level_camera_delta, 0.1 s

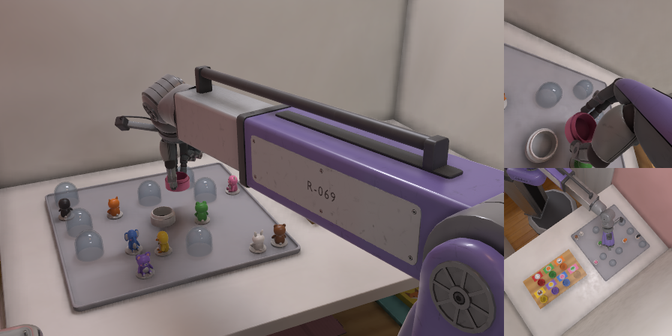R -152 509 1019, 0 100 -1, 6 1 100, 42, tips 15 16 122, 24 73 123, 6 74 123, -8 28 66, -16 31 57. Base. Camera 605, 0 43 90, 100 0 0

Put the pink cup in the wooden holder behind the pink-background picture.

R547500529501496500486t501518496i499491499m500491497r500500497l500500500 B500500500
